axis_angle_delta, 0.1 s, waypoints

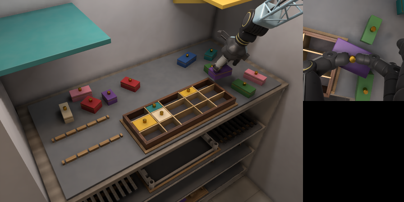R 685 -356 118, 39 -7 -92, -10 -99 4, 9, tips 0 -19 157, 30 97 175, 0 13 160, -30 95 176. Camera 316 611 793, 46 -58 -67, -78 -63 0

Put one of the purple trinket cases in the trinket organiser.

position: -0.4 2.9 0.0; rotation: 0.08 0.31 0.95 2.9; gripper: 0.0; thumb: 0.0 1.0 -0.5; index: 0.0 -0.2 0.1; middle: 0.0 -1.7 -1.1; ring: 0.0 0.0 0.0
